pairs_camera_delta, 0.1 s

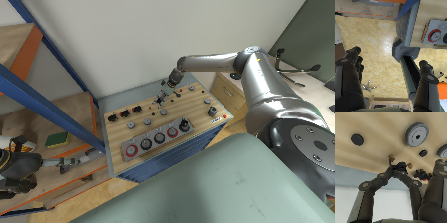R -39 -104 826, -41 47 78, -43 65 -62, 0, tips 0 -6 144, 23 95 135, 0 7 146, -23 96 135. L -409 214 393, 0 58 81, 90 -35 25, 126, tips 0 76 145, 23 -74 147, 0 -74 147, -23 -74 147. Base. Camera 1550, 0 -58 -81

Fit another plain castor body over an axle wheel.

R: position x=+1 y=+27 z=-41 rotation rx=+0.4 ry=-0.4 rz=+0.3 thumb thumb_x=+0 thumb_y=+24 thumb_z=-15 index index_x=+0 index_y=-6 index_z=+4 middle middle_x=+0 middle_y=-36 middle_z=-25 ring ring_x=+0 ring_y=-7 ring_z=+5 | L: position x=+0 y=+0 z=+0 rotation rx=+0.1 ry=+0.0 rz=+0.0 | base forward=+0 left=+0 turn_left=+0.0
